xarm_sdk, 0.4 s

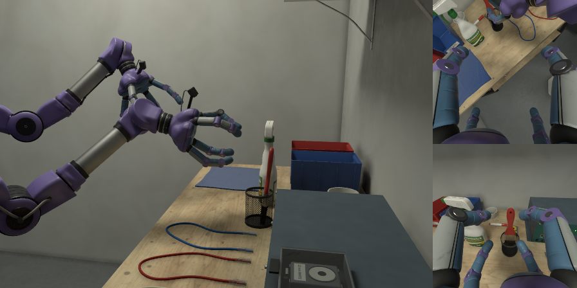R 799 -373 237, 74 -62 -28, -60 -40 -70, 90, tips 0 -54 179, 55 0 179, 0 55 179, -55 0 179. L 730 -23 277, 18 -54 -82, -75 -62 23, 195, tips 0 110 179, 110 0 179, 0 -110 179, -110 0 179. Camera 148 -1187 471, 58 79 -22, 81 -59 0
right.set_servo_cartesian([798.8, -373.3, 237.0, -111.7, -41.2, -115.1])
right.set_gripper_position(390)
right.move_thumb(0.0, -54.5, 179.1)
right.move_index(54.7, 0.0, 179.1)
right.move_middle(0.5, 54.8, 178.7)
right.move_ring(-54.6, -0.2, 178.9)
left.set_servo_cartesian([730.1, -23.2, 276.7, 164.1, -31.1, -42.3])
left.set_gripper_position(850)
left.move_thumb(0.0, 109.8, 178.8)
left.move_index(109.9, 0.0, 178.8)
left.move_middle(0.0, -109.9, 178.8)
left.move_ring(-109.9, 0.0, 178.8)

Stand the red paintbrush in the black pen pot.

finish()
